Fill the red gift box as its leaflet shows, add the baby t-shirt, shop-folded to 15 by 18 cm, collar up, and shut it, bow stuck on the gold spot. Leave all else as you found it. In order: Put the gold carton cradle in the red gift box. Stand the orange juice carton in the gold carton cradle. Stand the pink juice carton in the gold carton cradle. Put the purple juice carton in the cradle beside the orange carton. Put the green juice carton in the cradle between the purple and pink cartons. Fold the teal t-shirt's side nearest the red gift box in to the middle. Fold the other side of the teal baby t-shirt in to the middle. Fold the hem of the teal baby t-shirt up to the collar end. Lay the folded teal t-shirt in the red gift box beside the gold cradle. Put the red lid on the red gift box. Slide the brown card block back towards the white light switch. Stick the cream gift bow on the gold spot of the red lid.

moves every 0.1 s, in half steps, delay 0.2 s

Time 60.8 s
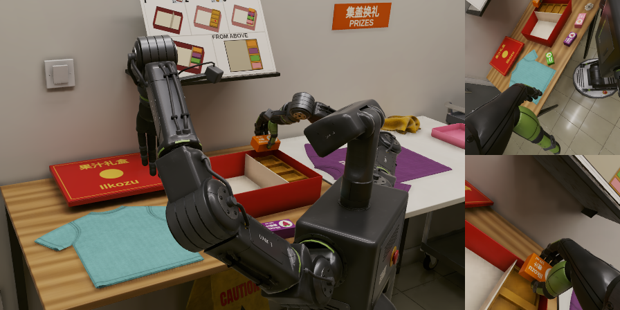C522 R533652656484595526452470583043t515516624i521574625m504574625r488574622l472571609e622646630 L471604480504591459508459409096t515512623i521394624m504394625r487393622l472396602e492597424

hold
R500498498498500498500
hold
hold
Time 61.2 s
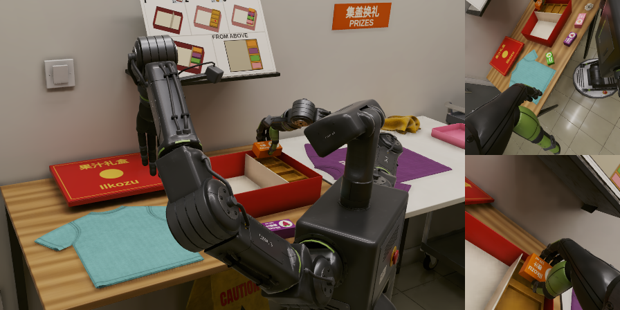C522 R534655654485595526454470584043t515516624i521574626m504574625r487573621l472571609e623647629 L471604480504591459508459409096t515512623i521394624m504394625r487393622l472396602e492597424

R498500498502500500500
R496504499502500498500
R496510501502498498500
R496512501504498497500
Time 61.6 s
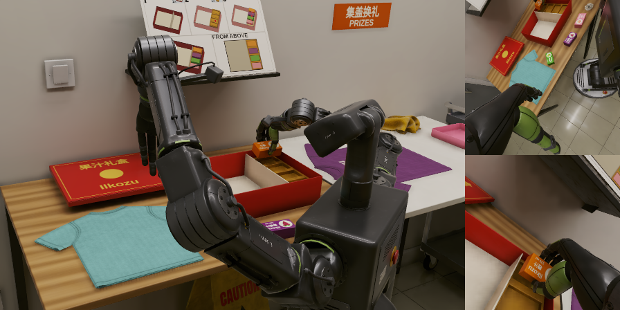C522 R534655654486596526454471584043t515516624i521574626m504574625r487573621l472571609e622647630 L471604480504591459508459409096t515512623i521394624m504394625r487393622l472396602e492597424

R496512499504498497500
R496512499
R498514498
R502514498
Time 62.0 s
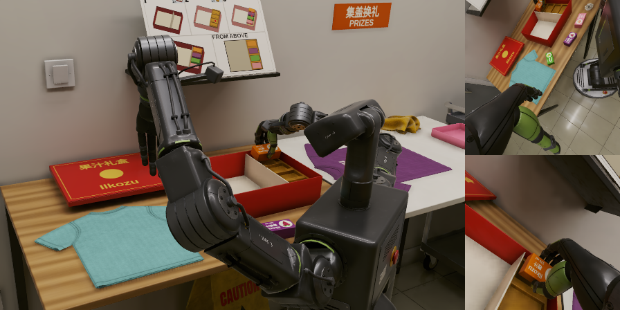C522 R533658654487595528452470582043t515516624i521574626m504574625r487573621l472571609e622647630 L471604480504591459508459409096t515512623i521394624m504394625r487393622l472396602e492597424

R502510498
R500506498
hold
hold
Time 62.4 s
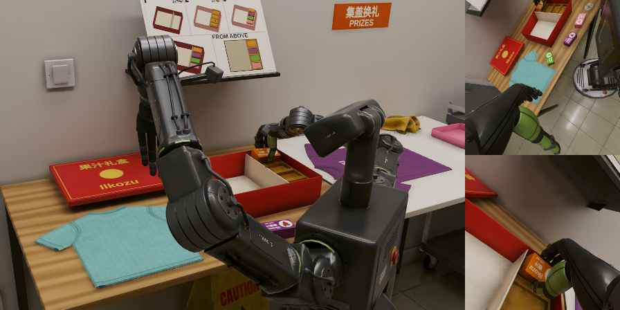C522 R533661654487595528452470582043t515517624i521574626m504574625r487573621l472571609e623647629 L471604480504591459508459409096t515512623i521394624m504394625r487393622l472396602e492597424

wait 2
R502498500
R504496499
R504496501
R502496502502500498500
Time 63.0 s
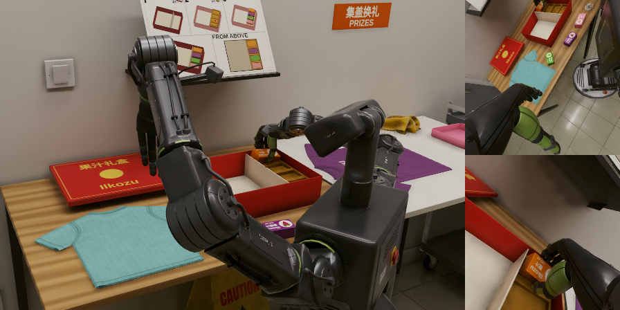C522 R533661654487595527452470582043t515517624i521574626m504574625r487573621l472571609e623648629 L471604480504591459508459409096t515512623i521394624m504394625r487393622l472396602e492597424

R500498500503500495500
R497500496505500493500
R495502497505500493500
R494502497505500491500
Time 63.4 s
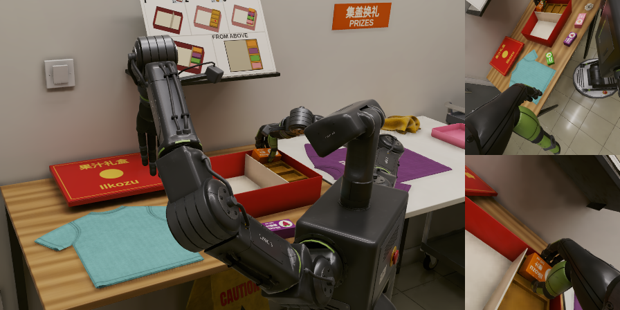C522 R534661655489595529451470582043t515517624i521574626m504574625r487573621l472571609e623648629 L471604480504591459508459409096t515512623i521394624m504394625r487393622l472396602e492597424

R495500497505500491500
R497500496503500494500
R497500496501500496500
R498498498502500498500
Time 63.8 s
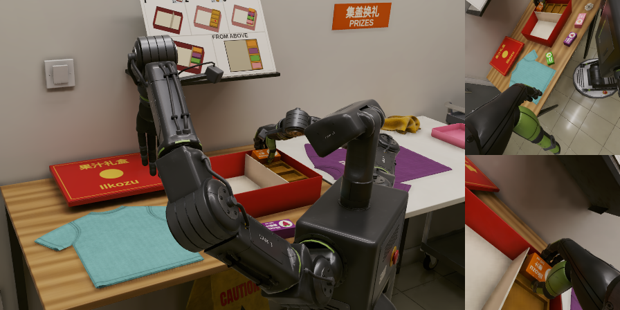C522 R533662654494595532450470581043t515517624i521574626m504574625r487573621l472571609e620647630 L471604480504591459508459409096t515512623i521394624m504394625r487393622l472396602e492597424

R500498498
hold
hold
hold
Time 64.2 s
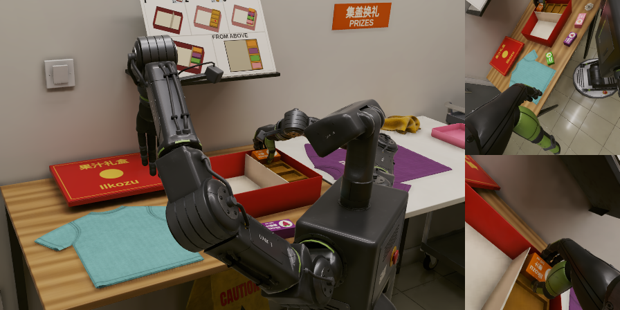C522 R533662654496594533449470581043t515517624i521574626m504574625r487573621l472571609e619647631 L471604480504591459508459409096t515512623i521394624m504394625r487393622l472396602e492597424

hold
Rt500504500i500498500r500499500
Rt501500500i500499500m500499500r500499500
Rt500498500i500502500m500502500r500502500l500502500
Rt500496500i500504500m500505500r500505500l500505500
Rt499496500i500507500m500507500r500508500l500512500
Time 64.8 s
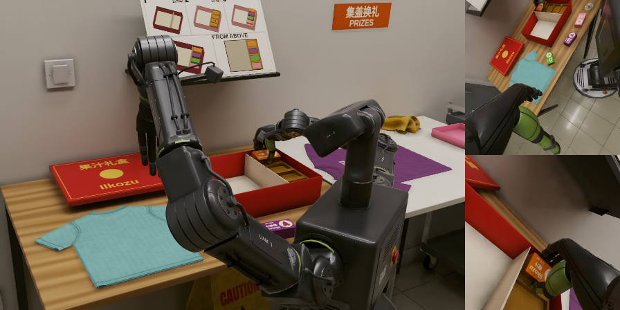C522 R533662654496594533449470581044t516515625i521575626m504574625r487573621l472571609e619647631 L471604480504591459508459409096t515512623i521394624m504394625r487393622l472396602e492597424

Rt499498500
Rr501504500
Ri500500499
hold
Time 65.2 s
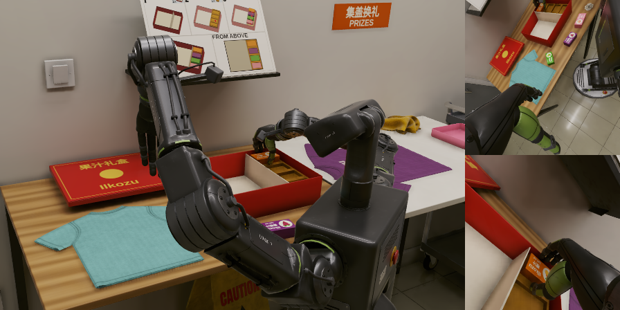C522 R533662654496594533449470581054t515512625i521581626m504581625r487581621l472583609e619647631 L471604480504591459508459409096t515512623i521394624m504394625r487393622l472396602e492597424

hold
hold
Rt500501500
R500500500
hold
R500500500
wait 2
R500488500m500499500
R500476498t500499500m501500500l500501500
R497466496498496498500e494488501
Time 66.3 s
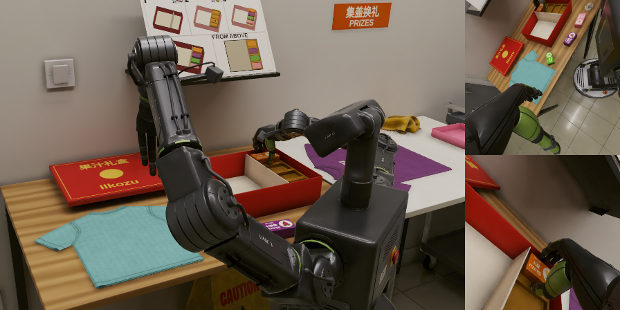C522 R533662654496594533449470581053t515513625i521581625m504581625r488582621l472583609e620647631 L471604480504591459508459409096t515512623i521394624m504394625r487393622l472396602e492597424

R497462492494492497500t500498500i500502501m500502500r500502500l500502500
R496466488490486497500t500498500
R496474484483480496500t500497500i500503500m499504500r500504500l501503500
R494478483481478495500m500503500l501502500
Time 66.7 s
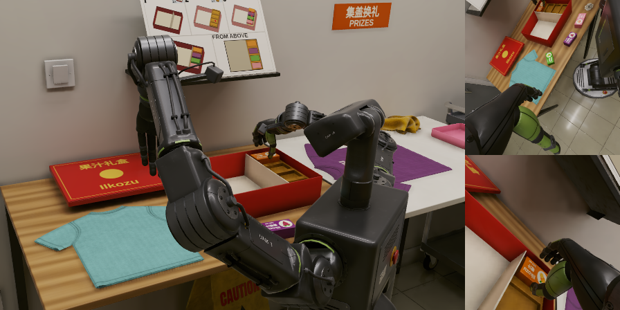C522 R533656654496595531447472580054t515512625i521582625m505581625r488582621l472584609e618645631 L471604480504591459508459409096t515512623i521394624m504394625r487393622l472396602e492597424

R494478483483478494500t500496500i500503500m500504500r500504500
R494480483483478494500
R494480483483478494500t500496500i500504500m500503500r500503500l500502500
R494480483483478494500
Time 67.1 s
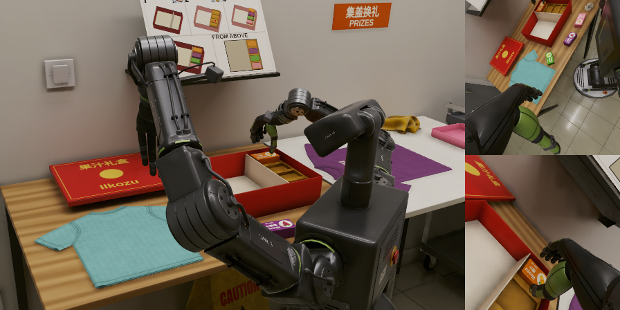C522 R532651649496599517432485572062t515508625i522585625m504586625r487587621l473587609e616644631 L471604480504591459508459409096t515512623i521394624m504394625r487393622l472396602e492597424

R494478485483480494500t500497500i499503500m500502500r500502500
R494482487485484496500l500502500
R495488491490488497500m500501500
R497492494496492499500l500502499
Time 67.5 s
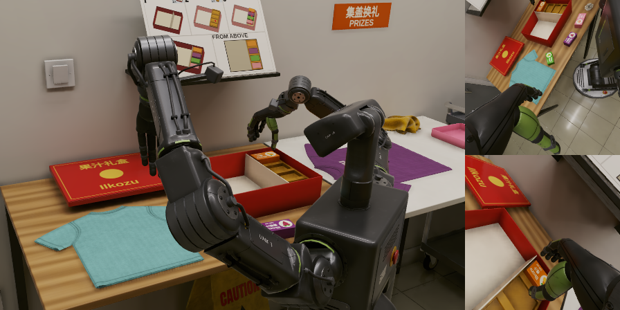C522 R530647646498600505422495563068t515505625i521589625m504588625r487589621l473589609e614642632 L471604480504591459508459409096t515512623i521394624m504394625r487393622l472396602e492597424

R500496498
R500498500500500500500
hold
B500500499
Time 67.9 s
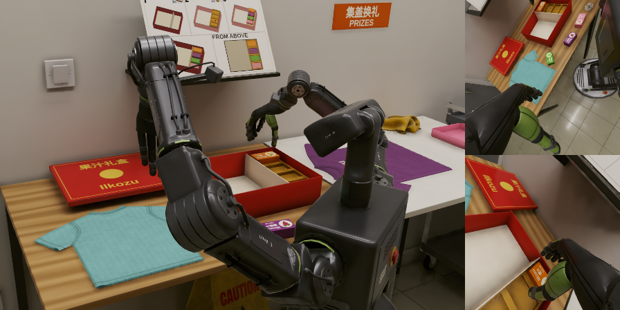C522 R530646644499600500418499558070t515504625i521590626m504589625r487589621l473589609e612642632 L471604480504591459508459409096t515512623i521394624m504394625r487393622l472396602e492597424

B498504493
B495511480
B492520465
R501494490 B490527452
B488533441
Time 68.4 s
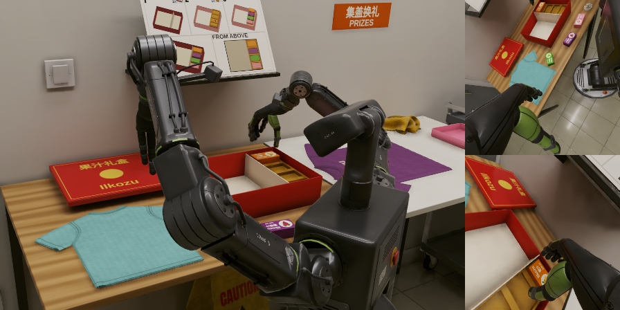C522 R535646644499600500421500561070t515504625i521590626m504589625r487589621l473588609e618642626 L470604482502591459504459409096t515512623i521394624m504394625r487393622l472396602e487597424

B486537433
B485540428
B485542426
B485541427
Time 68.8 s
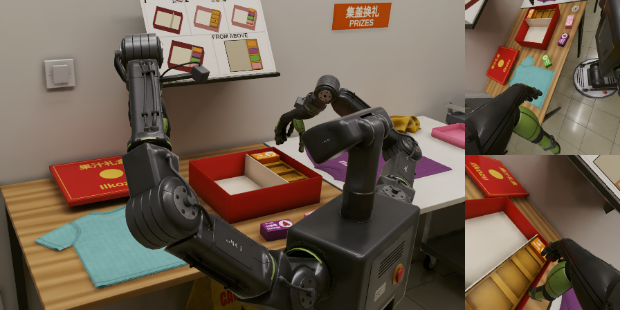C522 R554646634499600500431499573070t515504625i521590626m504589625r487589621l473588609e632642607 L465604484496591460490459409096t515512623i521394624m504394625r487393622l472396602e475597426

B486538431
B487535438
B489529447
B491522459
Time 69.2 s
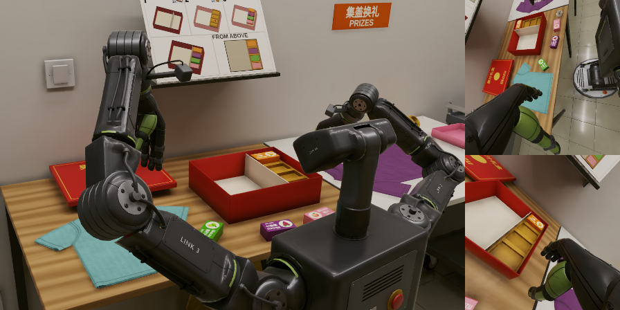C522 R582646615499600501451499587070t515504625i521590626m504589625r487589621l473588609e652642566 L459604490486591462469459414096t515512623i521394624m504394625r487393622l472396602e453597432

B494515473
B497507488
hold
hold
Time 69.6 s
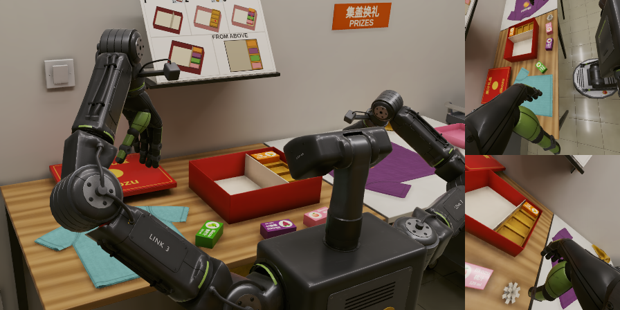C522 R592646604500600501460499592070t515504625i521590626m504589625r487589621l473588609e656642552 L456604493482591464460459418096t515512623i521394624m504394625r487393622l472396602e446597436

hold
hold
hold
hold
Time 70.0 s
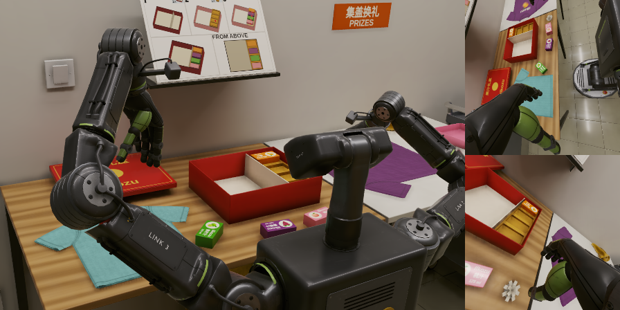C522 R592646605499600500460499592070t515504625i521590626m504589625r487589621l473588609e656642552 L457604494482591463460459418096t515512623i521394624m504394625r487393622l472396602e446597436

hold
hold
R493504491500498500500
R483512482500496500500
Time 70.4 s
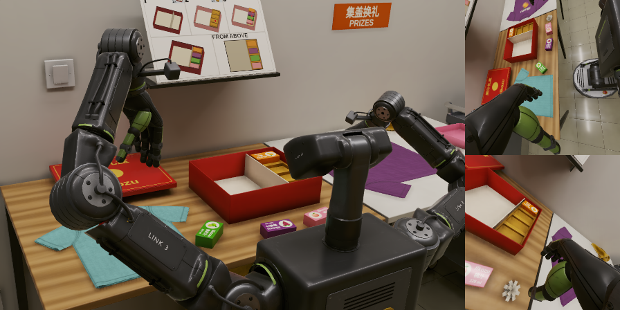C522 R592646605500600501460499592070t515504625i521590626m504589625r487589621l473588609e656642552 L457604494482591463460459418096t515512623i521394624m504394625r487393622l472396602e446597436

R472518472500494500500
R465524465500490500500
R463526463500490500500
R463526463500490500500
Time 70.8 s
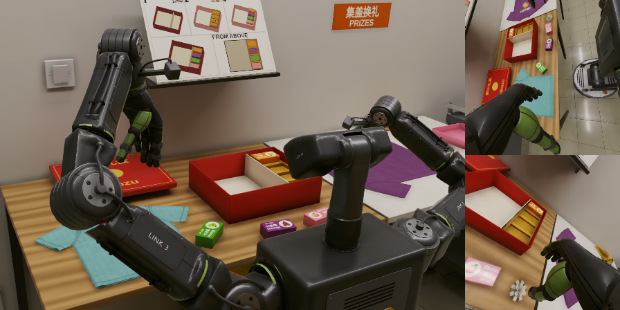C522 R587650599500600501456499590070t515504625i521590626m504589625r487589621l473588609e657643552 L457604494482591463460459418096t515512623i521394624m504394625r487393622l472396602e446597436

R462526461498490500500
R462528461498490500500
R462528461500490500500
R462526461500490500500
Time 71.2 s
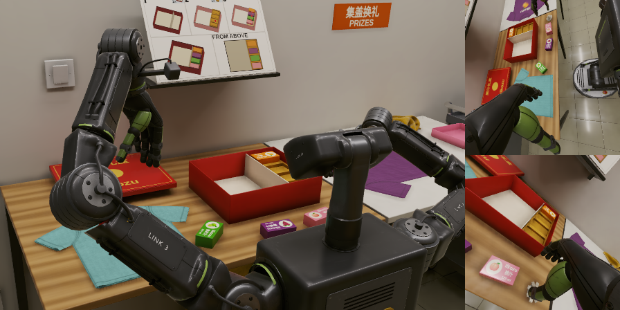C522 R580655592500600500450500587070t515504625i521590626m504589625r487589621l473588609e657643552 L457604494482591463460459418096t515512623i521394624m504394625r487393622l472396602e446597436

R463526463500490500500
R465528465498490500500i500501500l499503499
R472532470498492500500t500505500i500498500m500499500
R479540477500494500500t500502500m500498500r500498500l499501500
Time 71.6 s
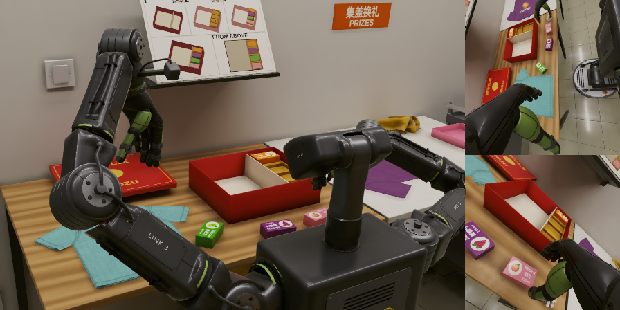C522 R571662583500600500443500582070t515504625i521590626m504589625r487589621l473588609e655644554 L457604494482591463460459418096t515512623i521394624m504394625r487393622l472396602e446597436

R488548486t500503500
R495552495i500498500m500498500r500498500
R500544498t500504500m500499500
R500532500t500499500i500501500
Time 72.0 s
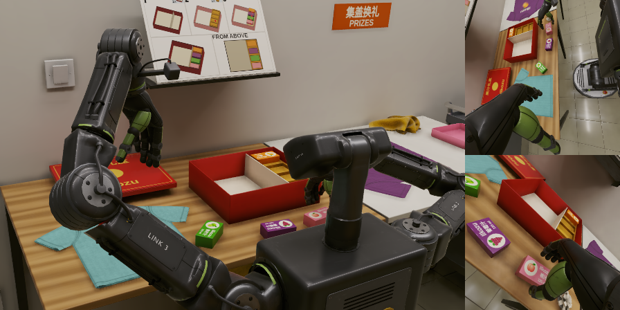C522 R568672580500600500441500581065t515507625i521588626m504587625r487588621l472589609e655647554 L457604494482591463460459418096t515512623i521394624m504394625r487393622l472396602e446597436

R500516500t500499500i500499500
hold
hold
hold
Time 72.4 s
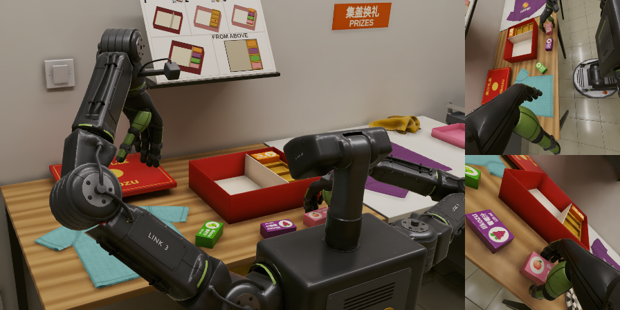C522 R568677580500600500441500581065t515507625i521587626m504587625r487587621l472589609e656648553 L457604494482591463460459418096t515512623i521394624m504394625r487393622l472396602e446597436

Rt500511500i501489500m500488500r500488500l500490500
hold
Rt500511500i500489500m500488500r500488500l500491499
Rt500510500i500501500m500501500r500495500l500491499
Rt500501499i500499499m500500499r500495500l500495500
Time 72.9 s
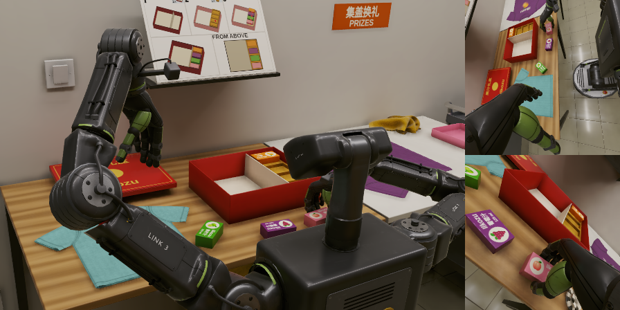C522 R568677580500600500441500581046t515516625i521577626m504577626r487577621l472579610e656648553 L457604494482591463460459418096t515512623i521394624m504394625r487393622l472396602e446597436

Rt500505499i500497499m500499499r500499500
Ri500495499
Rt500508499i500495500m500496500r500499500l500498500
hold
Rt500509499i500495500l500497500
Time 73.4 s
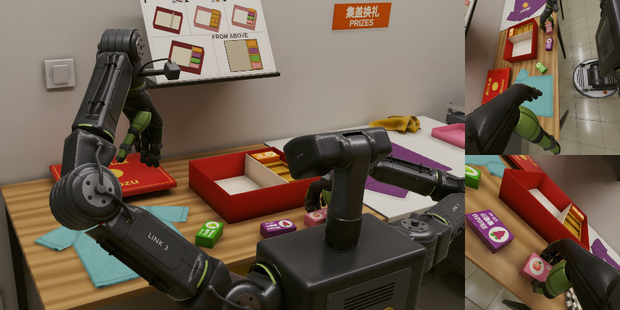C522 R568677580500600500441500581043t516517624i521575625m504575625r487575622l472573609e656648553 L457604494482591463460459418096t515512623i521394624m504394625r487393622l472396602e446597436

hold
R498492500
R496480503498502498500e493488507
R495462507495504497500
R495446509493506495500
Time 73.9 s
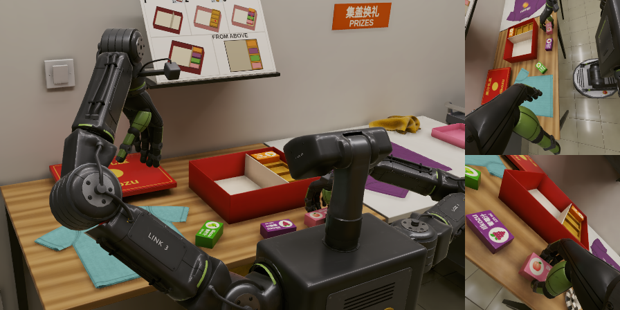C522 R568676580500600500441500581043t516517624i521575626m504575625r487574622l472571609e656648553 L457604494482591463460459418096t515512623i521394624m504394625r487393622l472396602e446597436

R494436513493506495500
R492436517491506493500
R489440524489506491500
R486444532487506492500
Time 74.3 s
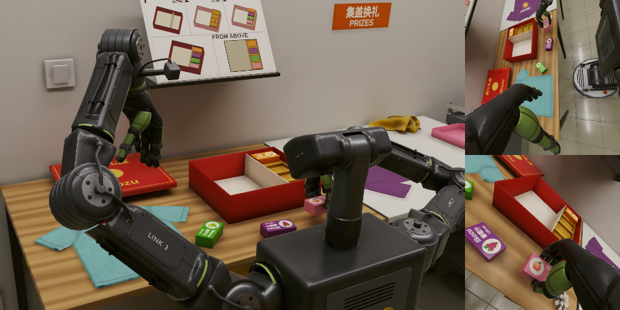C522 R567665582503600495445506583043t516517624i521575626m504575625r487574622l472571609e651644557 L457604494482591463460459418096t515512623i521394624m504394625r487393622l472396602e446597436

R485448540484506490500
R486452542484506490500
R484462547487506492500
R481476551489504495500t499508499m500497499r501498499e454478517
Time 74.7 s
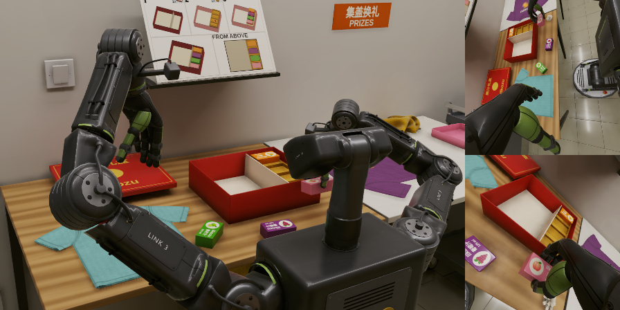C522 R564653589509598483449519584043t516517624i521575626m504575625r487575622l472571609e640638564 L457604494482591463460459418096t515512623i521394624m504394625r487393622l472396602e446597436

R480490557492502497500
R480494559492502499500
R480496561492504501500
R480496561494504501500r500499500
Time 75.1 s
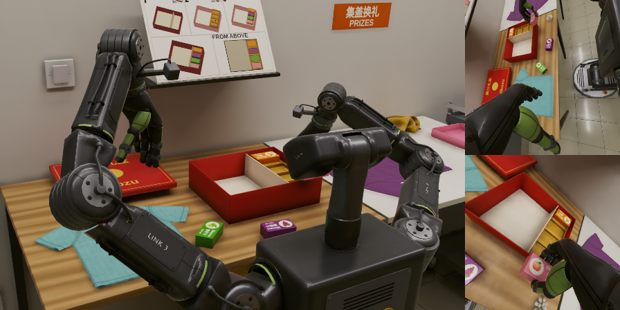C522 R560649602512596473452529583043t515517625i521575626m504575625r488574621l472571609e626633569 L457604494482591463460459418096t515512623i521394624m504394625r487393622l472396602e446597436

R481502555494502499500
R484510545496502499500
R490518532498502500500
R498524512
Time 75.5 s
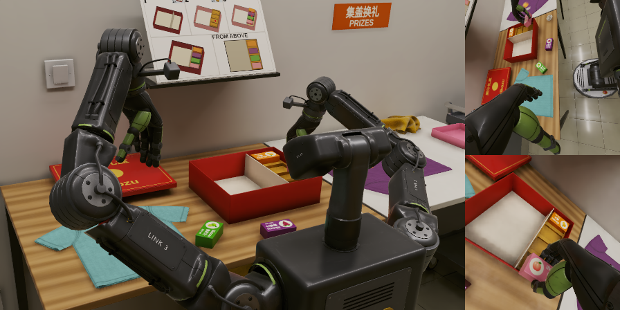C522 R555650614512594468454534582043t515517624i521575626m504575625r488574621l472571609e616632572 L457604494482591463460459418096t515512623i521394624m504394625r487393622l472396602e446597436

R500522502
hold
hold
hold
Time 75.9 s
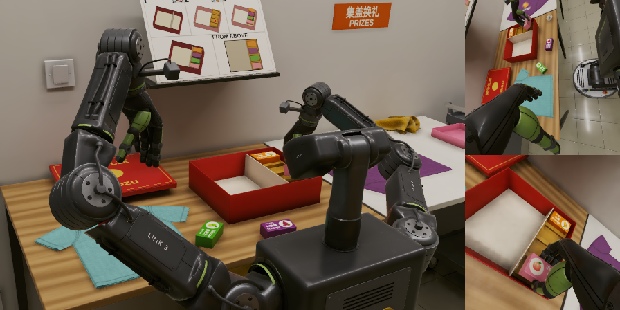C522 R555655616512594468454534582043t515517624i521575626m504575625r488575621l472571609e616634572 L457604494482591463460459418096t515512623i521394624m504394625r487393622l472396602e446597436

hold
hold
R504496497
hold
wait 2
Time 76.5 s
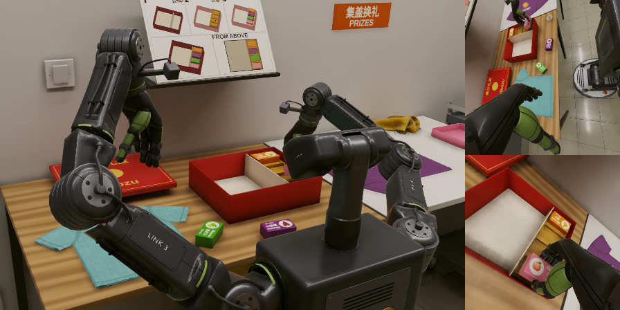C522 R555655616511594468454534582043t515517624i521575626m504575625r488575621l472571609e616635572 L457604494482591463460459418096t515512623i521394624m504394625r487393622l472396602e446597436

R500502498
R500508498498498502500
R500510498
R500510500501500504500
R500510500
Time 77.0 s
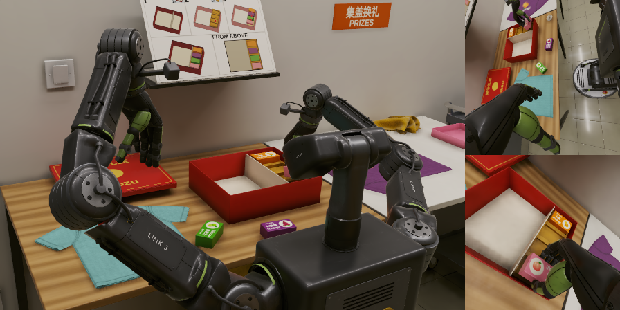C522 R555656616511594467454534582043t515517624i521575626m504575625r488575621l472571609e616635572 L457604494482591463460459418096t515512623i521394624m504394625r487393622l472396602e446597436

R500510498500500502500
R500510498
R502510500
R502508502500498498500e504498497
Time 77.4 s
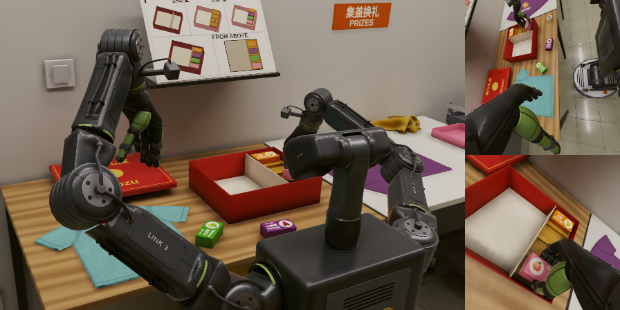C522 R555659616509594467453533582043t515517624i521575626m504575625r488575621l472571609e618637572 L457604494482591463460459418096t515512623i521394624m504394625r487393622l472396602e446597436

R502508502502498498500
R500504498503498495500
R499504496503498494500
R497504496503496494500
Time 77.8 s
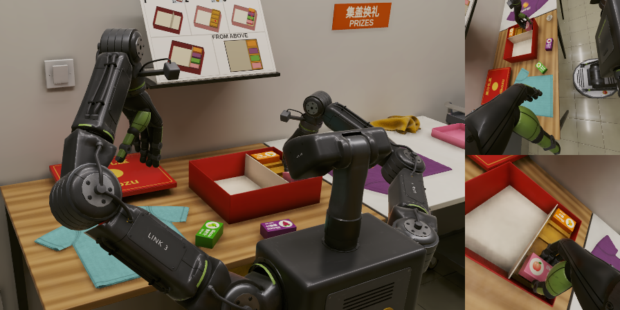C522 R555661617511594468453533582043t515517624i521575626m504575625r488575621l472571609e618637572 L457604494482591463460459418096t515512623i521394624m504394625r487393622l472396602e446597436

R497504496503496494500
R499500496503498495500
R500498498t501509499i499496499m501497499
hold
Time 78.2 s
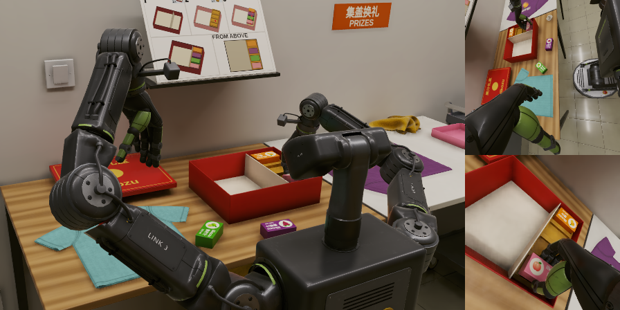C522 R554662616516594471452533581043t515517625i521575626m504575625r488574621l472571609e617637572 L457604494482591463460459418096t515512623i521394624m504394625r487393622l472396602e446597436

hold
Rt500506499i500497500r500499500
Rt500502500i500499500m500499500r500499500
Rt500499500i500501500m500501500r500501500l500501500
Rt500497500i500503500m500504500r500504500l500504500
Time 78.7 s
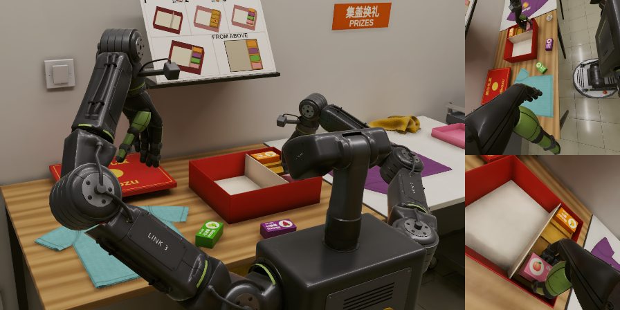C522 R554663616516594471452533581043t515517625i521575625m505575625r488574621l472571609e617637572 L457604494482591463460459418096t515512623i521394624m504394625r487393622l472396602e446597436

Rt500495500i500505500m500506500r500506500l500506500
hold
R502498498i500503500
Ri500502500
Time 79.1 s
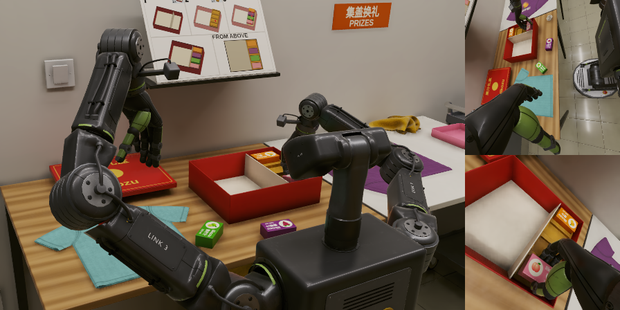C522 R554662616516594471452533581052t515512625i521578625m505579625r488579622l472575609e617637572 L457604494482591463460459418096t515512623i521394624m504394625r487393622l472396602e446597436

Ri500502500
Ri500502500
hold
Ri500502500
hold
Ri500503500
hold
hold
R502500500
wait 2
R500488500
R500474498i500505500m500501500r500502500l500507500
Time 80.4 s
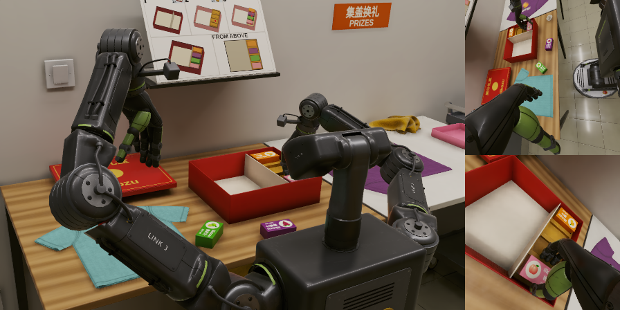C522 R555662616516594471452533581055t515511625i521580625m505581625r488580621l472576609e618637572 L457604494482591463460459418096t515512623i521394624m504394625r487393622l472396602e446597436

R496456488504502501500i500502500l501506500
R495448477508502503500t500498500i500502500m500504500r500504500l501507500
R493452463511502505500l501504500
R489462453513504506500i500501500r500503500
